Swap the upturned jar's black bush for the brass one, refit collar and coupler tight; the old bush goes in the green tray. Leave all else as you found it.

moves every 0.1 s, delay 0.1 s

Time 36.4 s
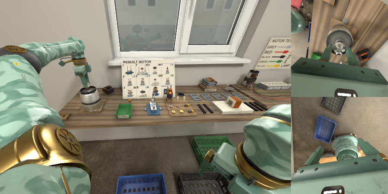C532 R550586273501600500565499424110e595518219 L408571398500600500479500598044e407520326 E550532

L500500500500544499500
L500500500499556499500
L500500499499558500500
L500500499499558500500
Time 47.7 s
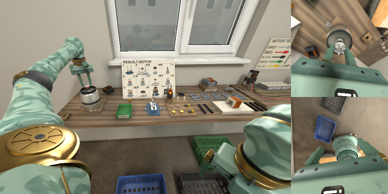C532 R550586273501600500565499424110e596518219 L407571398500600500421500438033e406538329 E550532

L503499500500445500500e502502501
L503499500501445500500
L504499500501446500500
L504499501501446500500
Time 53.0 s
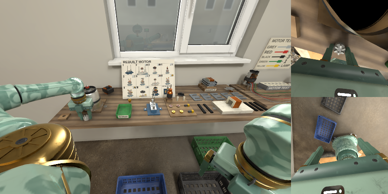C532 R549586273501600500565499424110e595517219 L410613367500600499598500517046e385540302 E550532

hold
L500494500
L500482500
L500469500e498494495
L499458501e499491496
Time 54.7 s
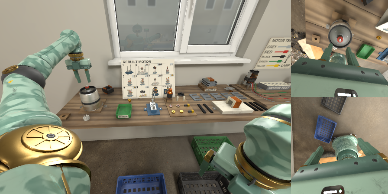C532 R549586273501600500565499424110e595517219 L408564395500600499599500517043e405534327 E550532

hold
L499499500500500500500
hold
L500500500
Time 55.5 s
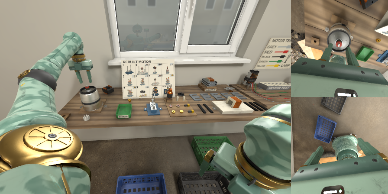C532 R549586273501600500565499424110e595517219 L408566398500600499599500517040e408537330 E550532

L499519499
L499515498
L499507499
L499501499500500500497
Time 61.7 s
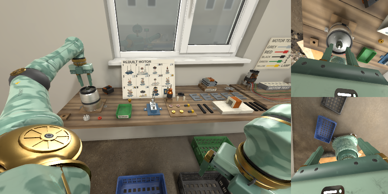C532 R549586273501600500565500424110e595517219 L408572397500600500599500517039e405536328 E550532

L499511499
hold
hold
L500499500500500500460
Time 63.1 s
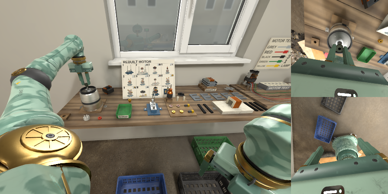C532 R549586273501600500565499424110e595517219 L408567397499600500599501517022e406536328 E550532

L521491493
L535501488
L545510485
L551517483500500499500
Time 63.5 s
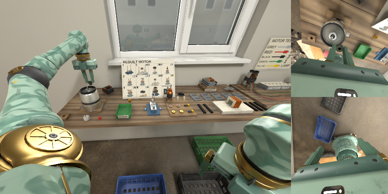C532 R549586273501600500565499424110e595517219 L418565394499600500599501517022e405534328 E550532

L552520483
L551522483
L550524483500500499500
L550526483
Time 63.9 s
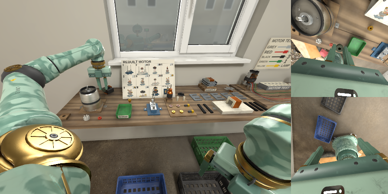C532 R549586273501600500565499424110e595517219 L439574387499600500599501517022e404533326 E550532

L549528484
L546531485
L542532486
L531531489
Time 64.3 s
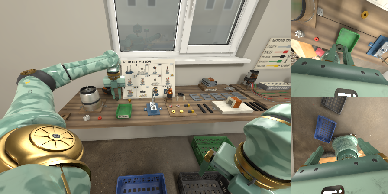C532 R549586273501600500565499424110e595517219 L459586381499600500599501517022e407538330 E550532

L519526493
L508514497
hold
hold
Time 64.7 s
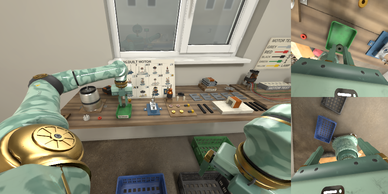C532 R549586273501600500565499424110e595517219 L466595379500600499599500517022e411542333 E550532

hold
hold
L499509499
L498518499
L498524499
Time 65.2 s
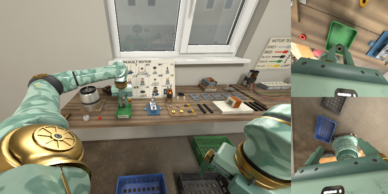C532 R549586273501600500565499424110e595517219 L466598379500600499599500517022e410542333 E550532

L498523499
L499518499
L499513499
L499509499
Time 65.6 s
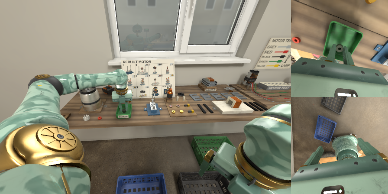C532 R549586273501600500565499424110e595517219 L465606378500600499599500517022e410543333 E550532

L500506499
L500503499
hold
L500502500500500500500
hold
L500502499500500500510
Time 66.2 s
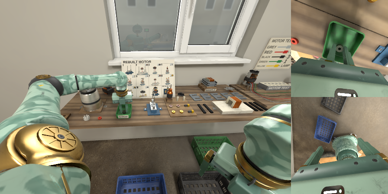C532 R550586273501600500565500424110e595517219 L465608379500600500599500517022e410543333 E550532

hold
L500501500
hold
L500497500
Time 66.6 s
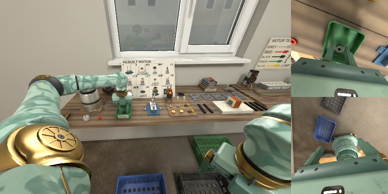C532 R549586273501600500565499424110e595517219 L465609378500600500599500517032e410543333 E550532

L500489500
L500479500
L500475504501501500500
L501477511502502500505
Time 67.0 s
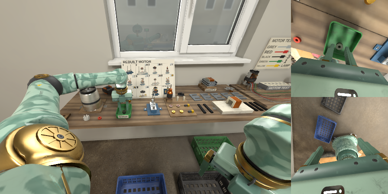C532 R549586273501600500565499424110e595517219 L465603379500600500599500517032e410543333 E550532

L504482525503502500500
L506486538504503500503
L508491546505504501500e532524518
L508495550506504501504e538522518
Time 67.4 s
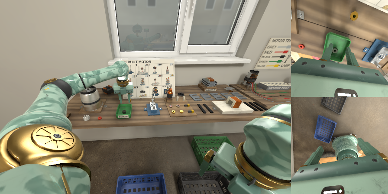C532 R549586273501600500565499424110e595517219 L467596391500600504599499513040e415548336 E550532

L509500551506504501500
L507506546505503501500
L506512535505503501500
L504513523504502501500
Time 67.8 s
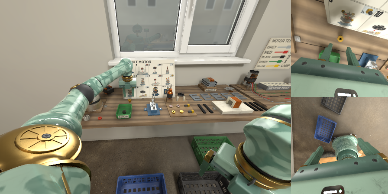C532 R550586273501600500565499424110e595517219 L470597410500599511600499508044e432556343 E550532

L501509511503501501500
hold
L499500501
hold
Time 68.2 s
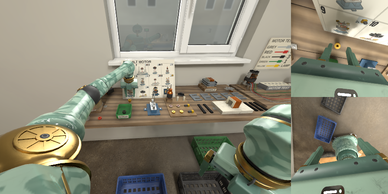C532 R550586273501600500565499424110e595517219 L471600415499599514600500507044e438558344 E550532

hold
L497509498
L495518497500500500494
L495521498
L498518499
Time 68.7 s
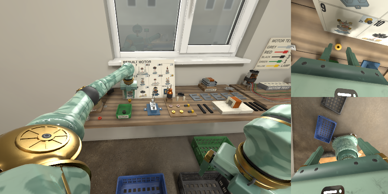C532 R550586273501600500565499424110e595518219 L470604414499599514600500507040e437560344 E550532

L499510499
L500503499
hold
L500499500500500500461
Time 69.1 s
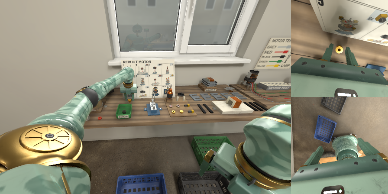C532 R550586273501600500565499424110e595517219 L469609414499599514600500507038e436561343 E550532

hold
hold
hold
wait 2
L498488499
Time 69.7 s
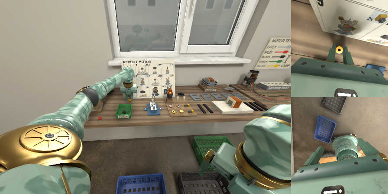C532 R550586273501600500565499424110e595518219 L469609414499599514600500507022e436561343 E550532

L495476498
L486466496501499500500
L476462493
L466462491500498500500
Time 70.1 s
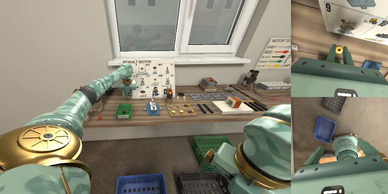C532 R550586273501600500565499424110e595517219 L467601414499599514600500507022e433558343 E550532

L462463490499498499500
L460465490499498500500
L459466490499498500500
L458468489500498500500
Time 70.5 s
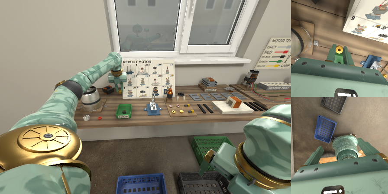C532 R550586273501600500565499424110e595518219 L452586410499599514600500510022e421550339 E550532

L457469489500498500500
L456470488500498500500
L456472488499498500500
L455473488499498500500
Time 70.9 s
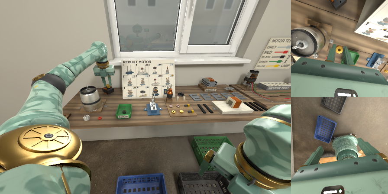C532 R550586273501600500565499424110e595518219 L435573405498599515599500512022e411541333 E550532

L455475488500498500500
L456480488500498500500e484487484
L459486489e487491486
L470497492500499500500e489495488
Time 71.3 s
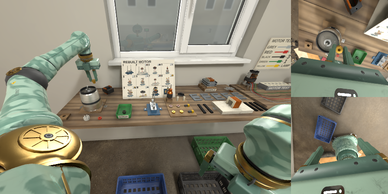C532 R550586273501600500565500424110e595518219 L416564400498599514599500515022e403534326 E550532

L481505495
L491505497
L497502499
hold
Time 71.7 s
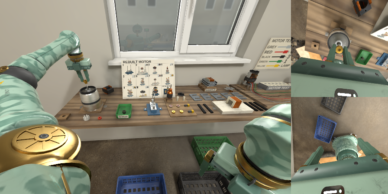C532 R549586273501600500565500424110e595517219 L407564398498599514599499516022e400533322 E550532

hold
L500503499
L501507498
L501507499
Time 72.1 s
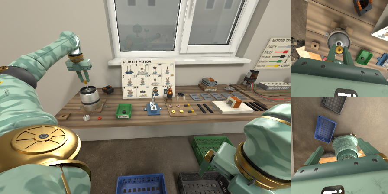C532 R549586273501600500565499424110e595517219 L407565398498599514599500516022e400533322 E550532

L501506499
hold
L500501499
hold
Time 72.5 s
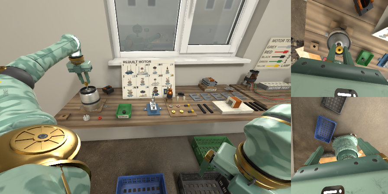C532 R549586273501600500565499424110e595517219 L407567398498599515599500516022e399532321 E550532

hold
L500508499
L500515499
L501519499
L500516499
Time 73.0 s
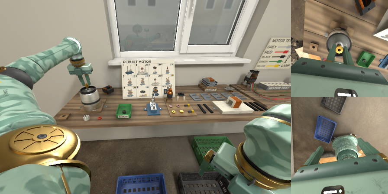C532 R549586273501600500565499424110e596517219 L407571398498599514599500516022e398533320 E550532

L501513498
L501509498
L501508498499500500500
hold
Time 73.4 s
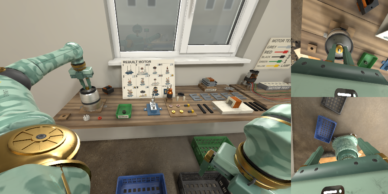C532 R550586273501600500565499424110e596517219 L407576398498599515599500516022e397533320 E550532

hold
hold
L501500499
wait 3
L501501498500500500517
hold
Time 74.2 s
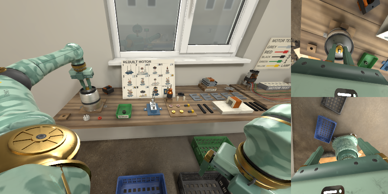C532 R549586273501600500565499424110e595517219 L407577398498599514599500517022e397533320 E550532

L501500499
hold
L500492500
L500481499
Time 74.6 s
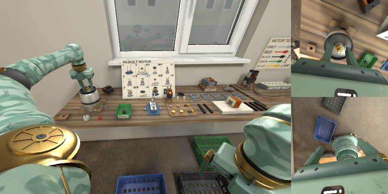C532 R549586273501600500565499424110e595517219 L408577398498599514599500517039e397533320 E550532

L502474496499500500500
L507475490
L515486480498500500503e494493492
L523500468497500500500e487492482
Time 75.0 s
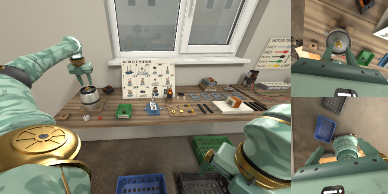C532 R549586273501600500565499424110e595517219 L409568396498599513599500517039e398531320 E550532

L528515461496500499500e485492478
L529527459496500499500e486494478
L527537462496500499500e489499483
L524543466495500499500e492502488
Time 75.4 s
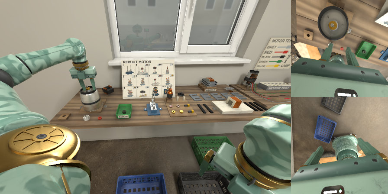C532 R550586273501600500565499424110e595517219 L420573382498600509599501517042e392528312 E550532

L520548471495500498503e495505494
L515551478496500498500e497508498
L510548485496500499500e500509503
L505540491e502508506
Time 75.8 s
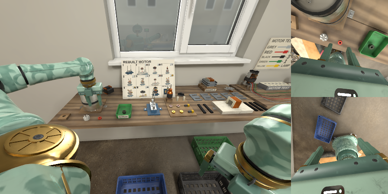C532 R550586273501600500565499424110e595517219 L428592370499600503599500517045e390530308 E550532

L502525496498500500500e502506505
L501511498
hold
hold
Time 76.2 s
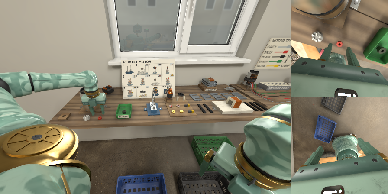C532 R549586273501600500565499424110e595517219 L430604368499600500599501517045e391533310 E550532

hold
L499507499500500500497
L499516499500500500493
L499519499
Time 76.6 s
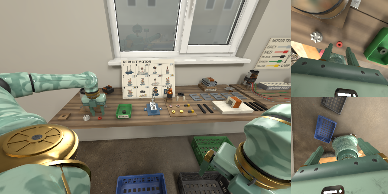C532 R549586273501600500565500424110e595517219 L430606368499600500599501517038e390533310 E550532

L499517499
L499510499
L500504500
hold
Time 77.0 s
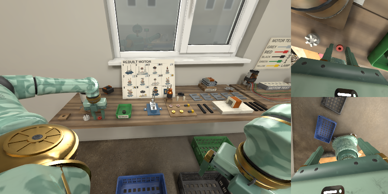C532 R549586273501600500565499424110e595517219 L429612368499600500599501517038e391534311 E550532

L500499500500500500462
L500499499
hold
hold
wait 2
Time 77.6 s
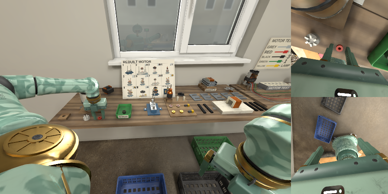C532 R549586273501600500565499424110e595517219 L429612368499600500599501517030e391534312 E550532

hold
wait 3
L500486500
L499470501
L497455503e496493492
